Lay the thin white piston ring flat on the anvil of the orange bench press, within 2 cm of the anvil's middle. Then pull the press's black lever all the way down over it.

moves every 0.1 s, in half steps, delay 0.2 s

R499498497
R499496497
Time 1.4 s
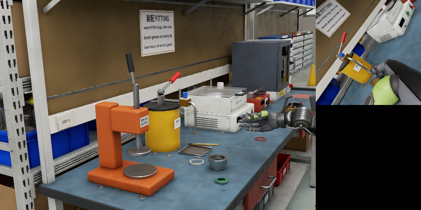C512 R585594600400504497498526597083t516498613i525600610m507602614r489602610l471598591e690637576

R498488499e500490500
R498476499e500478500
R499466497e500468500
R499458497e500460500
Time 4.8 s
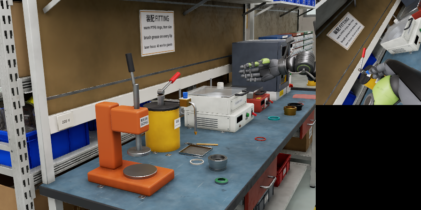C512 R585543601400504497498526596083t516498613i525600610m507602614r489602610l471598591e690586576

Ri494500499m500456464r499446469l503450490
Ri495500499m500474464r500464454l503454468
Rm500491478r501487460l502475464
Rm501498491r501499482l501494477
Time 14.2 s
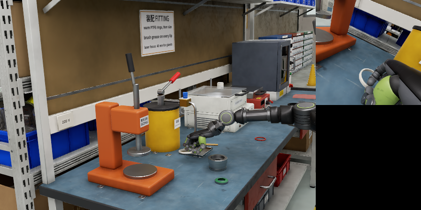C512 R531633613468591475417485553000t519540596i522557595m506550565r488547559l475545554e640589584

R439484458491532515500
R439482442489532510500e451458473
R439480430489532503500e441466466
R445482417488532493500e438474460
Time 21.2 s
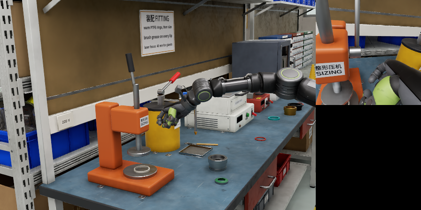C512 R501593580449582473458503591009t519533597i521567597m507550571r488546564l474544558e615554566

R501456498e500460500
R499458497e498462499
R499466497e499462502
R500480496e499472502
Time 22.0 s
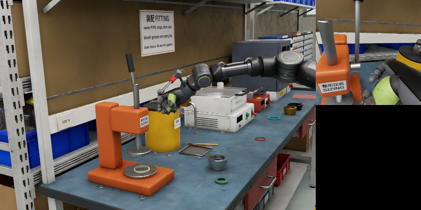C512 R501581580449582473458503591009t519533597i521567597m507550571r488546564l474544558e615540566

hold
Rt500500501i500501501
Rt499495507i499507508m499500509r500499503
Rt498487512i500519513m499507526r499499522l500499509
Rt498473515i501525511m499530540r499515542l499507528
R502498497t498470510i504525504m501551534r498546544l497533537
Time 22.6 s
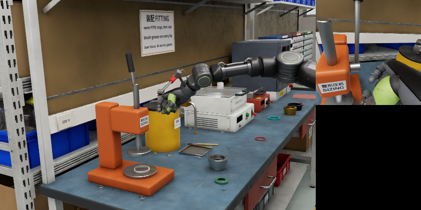C512 R501581580449582473458503591011t519532599i521569600m506549572r488546564l474544558e615540566

Ri504513501m501542519r501553526l495549525
Rm501524504r501542506l497543508
Rt500495500i502502500m500510499r502520497l499527495
Rm500506499l501512495
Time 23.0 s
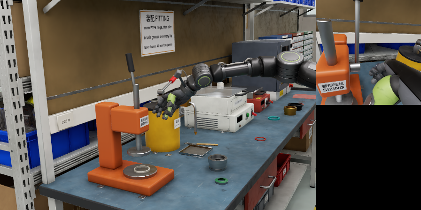C512 R501581580449582473458503591076t516503613i523598610m506591615r487581613l471569597e615540566

R498494499498500503500r500503499l501506497
R496488502497500510500
R493480508494502517500
R488470512492502525500
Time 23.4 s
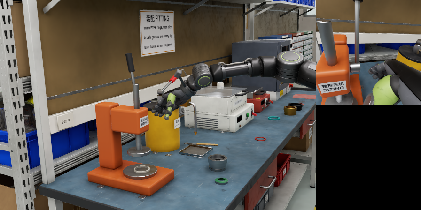C512 R501581580449581473458503591083t516498613i525600610m506601614r489601610l471596591e615540566

R484464514489500530500
R483462516486500534500
R483462516486502534500
R483460516486502534500
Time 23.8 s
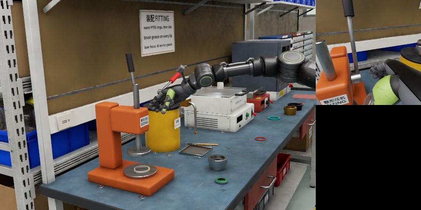C512 R498575582436570469458502591083t516498613i525600610m506602614r488602610l471597591e618540568

R485460517486502534500
R485456517486502534500
R485454517486502534500
R485450517484502535500
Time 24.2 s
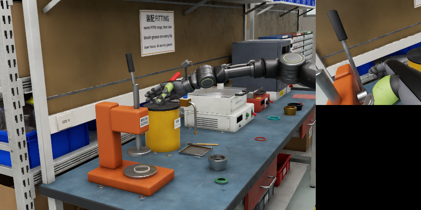C512 R495567586422551464458501591083t516498613i525600610m506602614r488602610l471597591e619542570

R485448517481504531500
R485444517480504530500
R484440511480506530500
R486438508480508530500
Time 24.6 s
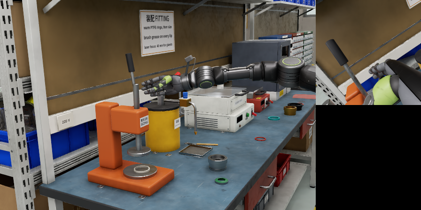C512 R491556590411523461460502592083t516498613i525600610m506602614r488602610l471597591e618546571

R486440501479508527500
R482446496481510524500
R473458486484510518500
R468474476488510512500
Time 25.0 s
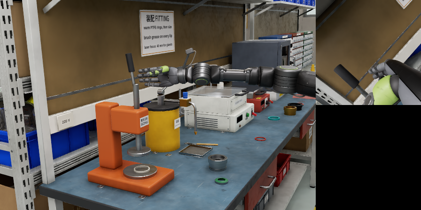C512 R488543593407499463463508593083t516498613i525600610m506602614r488602610l471597591e615552569

R466484468494508506500
R467488466497506505500
R476490474500504504500
hold
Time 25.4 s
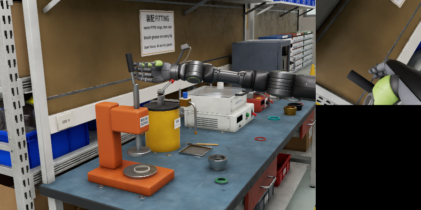C512 R481536589406487470468513594083t516498613i525600610m506602614r488602610l471597591e606554559

R500496496
hold
R502498497
R502502492502498501500
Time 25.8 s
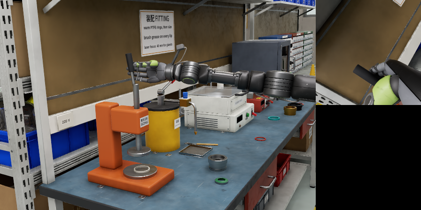C512 R478535586405485472470513594083t516498613i525601609m506602614r488602610l471597591e602553552

R508502486504492505500e515528530
R520500482505484510500e527546552
R532496482510476515500e538550553
R542494474513472517500i499495502
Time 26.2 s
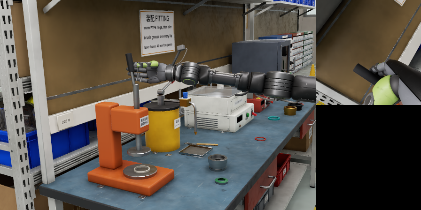C512 R478536585406485470468512594083t516498613i526602609m506602614r488602610l471597591e603555554

R546492467516470519500m500494502r501500500
R548494459521468520500i499492503m501492502
R545498453522468518500i499496501m501487504
R541504452525470517500i499500500m501485504r501497501e526492527
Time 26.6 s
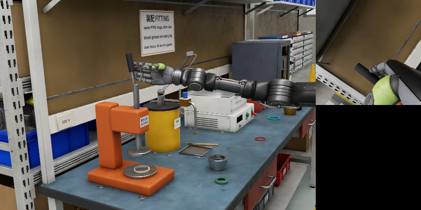C512 R485537584415478452451500587083t516498613i525602609m506613611r488604609l471597591e611563565

R537518466527474514500i500502499m500491502
R541522483528478515500m500499500
R545524483530480516500m500502500
R546524479532482517500e524498515
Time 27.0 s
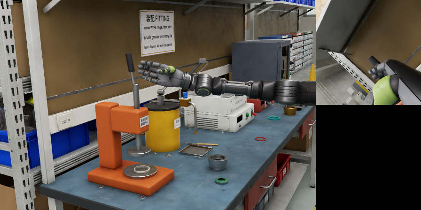C512 R494538575430479432436479574083t516498613i524599610m507600615r489601610l471597591e617563571

R543526475532486517500m500502500e522496514
R542530474532490517500e522500514
R541536476534494518500e522500514
R539540479532498520500e519502511
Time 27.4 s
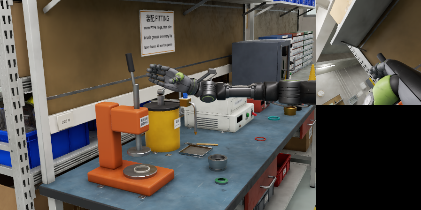C512 R504544571441487421431456558083t516498614i525600609m507602615r489601610l471597591e622564575

R537542478531500521500
R533546476530504523500
R531548477529506525500
R527550479527508526500
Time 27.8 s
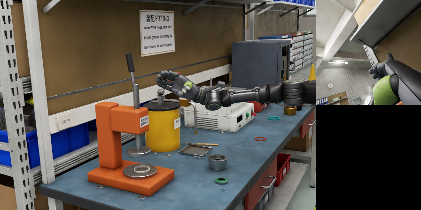C512 R512552567443498418438435544083t516498613i525600609m507602615r489602610l471597591e627565578

R523550481525508524500
R519548484521508522500
R516542486518506520500
R512536488515504518500
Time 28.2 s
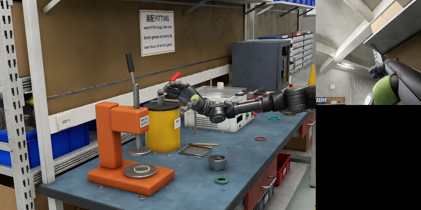C512 R518563563438503422454418533083t516498613i525600609m507602615r489602610l471597591e629572578

R508532491513502517500
R507528492511502516500
R505526491511502513500
R504518493508502510500
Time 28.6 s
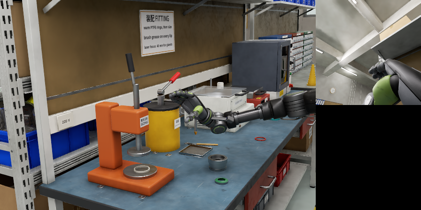C512 R520572562435503424468409524083t516498613i525600609m507602615r489602610l471597591e628576576

hold
R502502497
hold
hold
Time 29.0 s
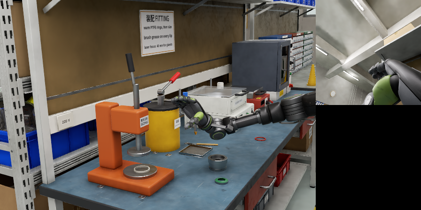C512 R521576561433502425475405520083t516498613i525600609m507602615r489602610l471597591e626579574

hold
R490490505494500494500
R481482516487502490500
R470476526480504483500
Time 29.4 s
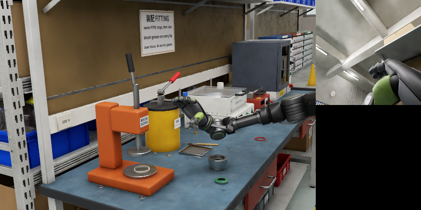C512 R521576561433502425475405520083t516498613i525600609m507602615r489602610l471597591e626579574

R461472533476504478500
R459468536473506474500
R459468536473506474500
R460466534472506476500
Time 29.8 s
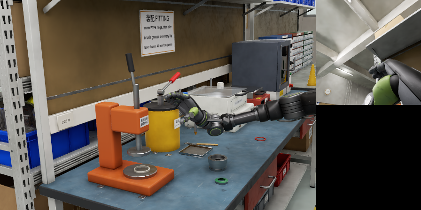C512 R515572567432500426464412533083t516498613i525600609m507602615r489602610l471597591e623576573

R461466533471508475500
R461468533471508475500
R464468532472508476500
R466468529471510478500
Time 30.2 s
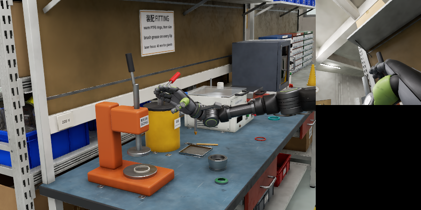C512 R506565575429498429451429551083t516498613i525600609m507602615r489602610l471597591e621571573

R468468525471512478500e497484501
R471470520471512478500
R474470519471512478500
R476472516470514480500
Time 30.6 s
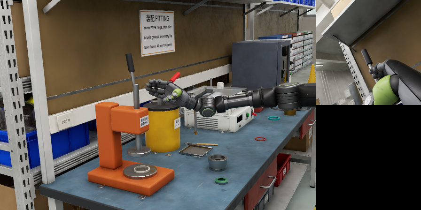C512 R499559582424496435445451567083t516498613i525600609m507602615r489602610l471597591e619567572

R477474514469514481500
R479474515469514481500
R480472518470516484500
R480476518468516487500
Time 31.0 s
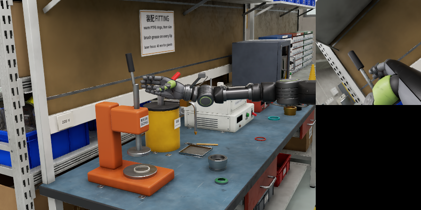C512 R493553586418494443446476581083t516498613i525600609m507602615r489602610l471597591e618563572

R476482513467514489500
R470484503470512491500
R465486488474514493500
R462484477480514495500
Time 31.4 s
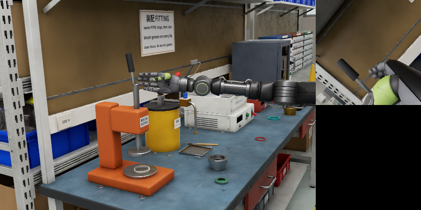C512 R488548591412490454454501589083t516498614i525600609m507602615r489602610l471597591e614564569

R462488470487514499500
R462486465495512501500
R468494469499508502500
R482494480
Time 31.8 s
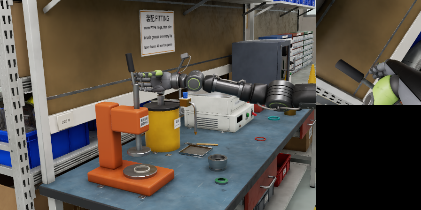C512 R480545588408487464462517591083t516498614i525600609m507602615r489602610l471597591e605564558

Rr500498501
Rr500498501
hold
R500494493t500503500i500498501m500497500r499500500
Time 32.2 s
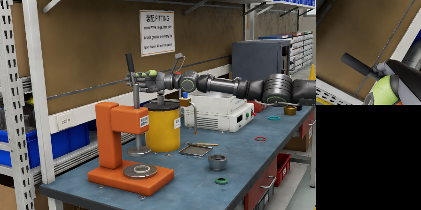C512 R476545584406487468466517592083t516498613i525600609m507602615r489602610l471598590e600557548

R506490490504494505500t500509500i500493503m500492500r500501500
R512490484505488508500t500512500i500490503m500489500
R517492480506482509500t500510500i500494502m500490500
R522490471510478511500t500509499i500502499m500490499r500499500
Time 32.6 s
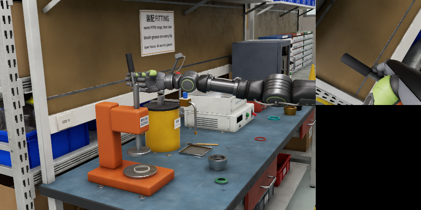C512 R476545584407487467465516592081t516501614i525598610m507599615r488602610l471598591e600558550

R526490464514478511500t500509500m500489500
R530492462516478512500t500510500m500502500
R533496464518476513500t500510500i500498501m500502500
R536498464522474514500t500508500
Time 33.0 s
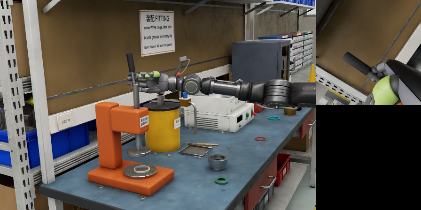C512 R479545583413483454453509588066t516513613i525602609m507590614r488602610l471598591e606562560

R537502462527472514500t501503499i501492503m500495500r500493502
R538504460528474515500t502515496i500485505m500489501r501491503
R539508456530476516500t503529489i500477506m500484500r501489503l500498501
R538512453533478515500t504531487i500475506m500484500r501490502
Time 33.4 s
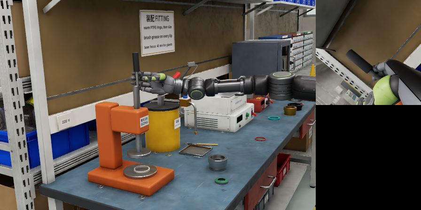C512 R485546580423484438439492579062t516523613i524606607m506596614r488603609l471598591e611556566

R536516449533480515500t503525488i500473505m500483499r500493502
R533520445533482515500t502512494i500474503m500484498r500495501
R530522443531486514500t500503500i500475503m500485498e506518509
R522520445524488510500t499499502r500499500e505516503
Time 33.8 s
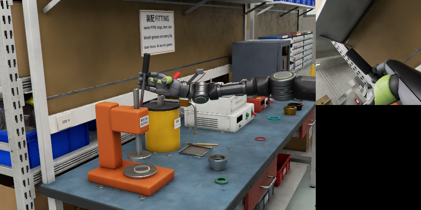C512 R493549578433489427432469567023t520552602i524597611m506586614r489593612l471596592e613557568

R514516450517490506500r500499500
Rm500493499
R501508456507494500500t500498501i500484501m500495499r500500499
Rt499495503i500486501m500496500r500501500l500501500
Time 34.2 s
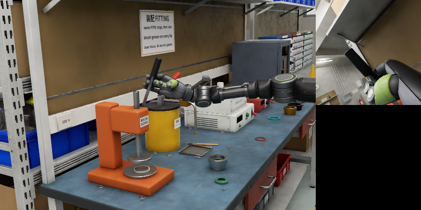C512 R498552576437495423432454558012t520555602i524589613m506578614r489590613l471596592e615559570

Rt499493504i501488501m500497500
R502510454507494500500t499493503i501489501r500499500
R507516453514492504500t501504498i500483501m500494499r500499500l500498501
R516522451523490509500t501508495i500481501m500492498l500498501
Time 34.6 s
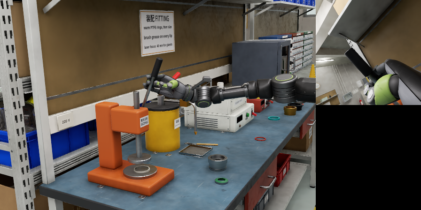C512 R498552575437496422433453557016t519551604i523590612m506579614r489591612l471597591e615559570

R523530446530488511500i500480501r500499500l500498501
R529538445536488515500t501504498m500492499l500497501
R529544448537490516500t501504498i500477500m500489498l500497501
R527546448539492517500r500499500l500497501
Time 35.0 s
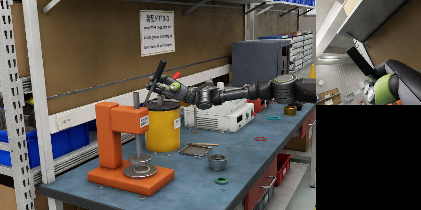C512 R501554573439501421434443550012t519555601i523589612m506578613r489589612l471593593e615560570

R526550450541494518500m500489498l500497501e506528501
R523554451538496518500t500501500i501481500r500499500l500497501e504530500
R521556454535500519500t500502500i501480500m500491499l500497501
R515554455534500518500l500497501
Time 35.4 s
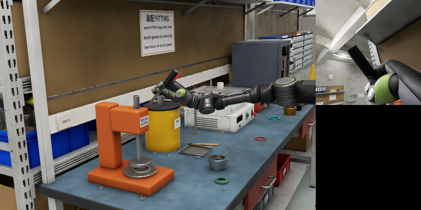C512 R506561571440513421442425532004t520559600i522584613m506574613r489588612l472586596e617563571

R509548459528500512500t500502499m500491498l499497501
R506546459523500509500t500503498r500499500
R503544460520502510500l500498501
R502544462520502510500l500498500
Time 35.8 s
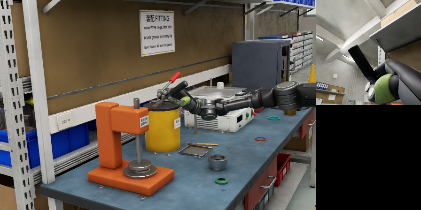C512 R510568569436518426454413518003t520558601i522584613m507572614r489587612l472581598e618567571

R501544461520502510500r500499500
R500544462518502509500
R498544464516502508500l500503500
R497540463515502507500l500504499
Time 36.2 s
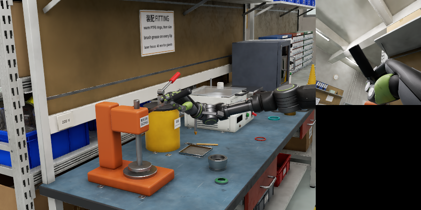C512 R511571568432519429461409512003t520558601i522583613m507573614r489587612l472579598e617569571

hold
hold
R497540463l500503499
R500544462l500504499
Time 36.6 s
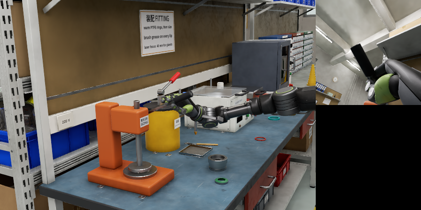C512 R511574568430518431468405508004t520559601i521585613m507573614r489586612l472582597e616571569

R500544462
Rl500503499
R498498492500500500500
hold
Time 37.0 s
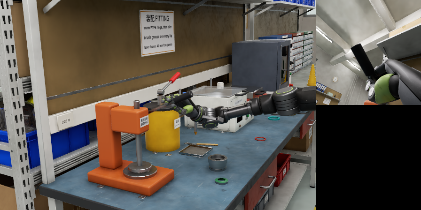C512 R512574568430518431468406508005t520560600i521587613m507575614r489586612l472586596e616571569

Rl499502499
R507518485506502501500t501506497i502476499m499489497l499502499
Rl499503499
R508520486t501507496l500505498
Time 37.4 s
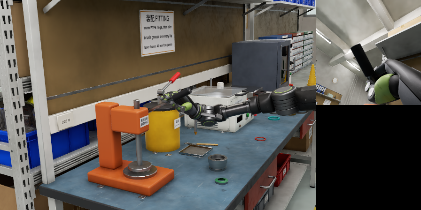C512 R511571569431517430468406510004t520558601i521584613m507572614r489586612l472587595e615570568

R510528480507502504500
R512536479
R514536478507502504500l500502499
R511534478507502504500l499502499
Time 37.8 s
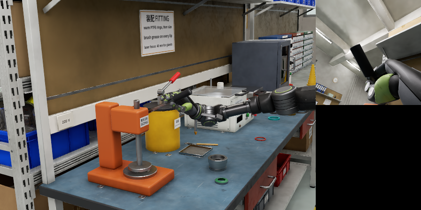C512 R511572569431517430468406509003t520558602i521583613m507571614r489586612l471591594e615570569

R512538477507502504500l499502499
R515540476l499502499
Ri503476499
R504496493500500500500
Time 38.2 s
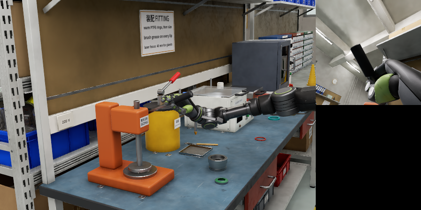C512 R511573568430516431470405508003t520559602i521585613m506573615r489586612l471594593e616571569

hold
hold
hold
hold
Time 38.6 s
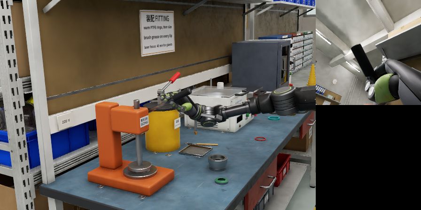C512 R511571569430515430469405510002t520559602i521583613m506572614r489586612l471596592e615570568

R509506489499500497500t501506496i502479499m500490497
R506496490494498491500t500503499i501491501m500496499
R502488492487496483500t500499500i500501500m500501500
R500484493480494479500r500501500
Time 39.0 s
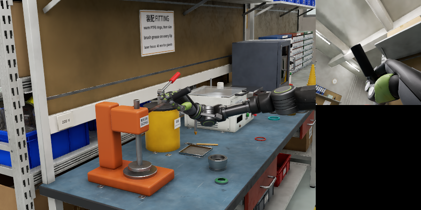C512 R510570569431516429467406512002t520559602i521583613m507572614r489586612l471596592e615570569

R497482493477496477500t500498500i501498500m500501499r500502500
R494482494475496476500t500497501i501496501r500503500
R494484494472498476500t500496501i501496501m500499499r500505500
R491484495470498477500t497474509i503501500m501507500r500508500l500501500
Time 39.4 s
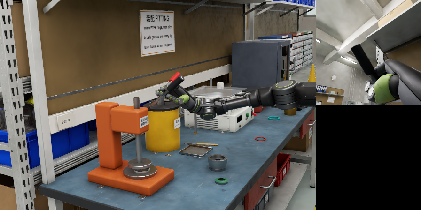C512 R508564570437515424451416525012t520558602i519593611m506578615r489587612l471596592e617565571

R488484497469498479500t497462511i503505499m501512500r500509499
R487482499468500480500t497459509i504503499m501514499l500501499
R484480500466502479500t498470504i505499501m501511499r500506498e504496500
R484478500466504482500t499483501i505494503m501506499r500504499
